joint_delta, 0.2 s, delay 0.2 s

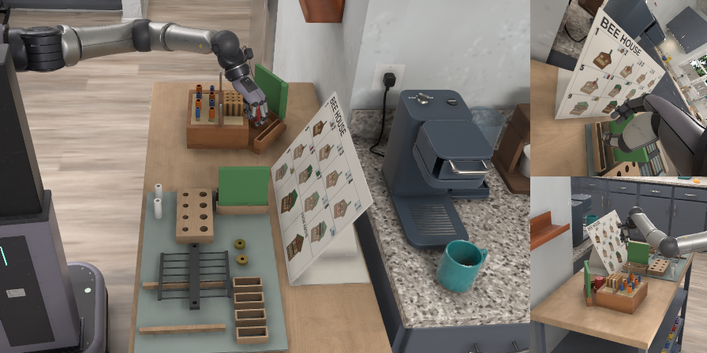R joints 73 54 -92 90 99 -68 2, -71 -670 1026, 0 0 -100, -81 -59 0, 23, tips 13 21 104, 20 58 105, 5 57 105, -8 34 55. Torso joints 799. Base. Camera -1289 -402 1897, 74 -19 -65, -19 -98 6

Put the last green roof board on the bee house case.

R487588534453401498651501t500500500i500500500m500500500r500500499 B500500500
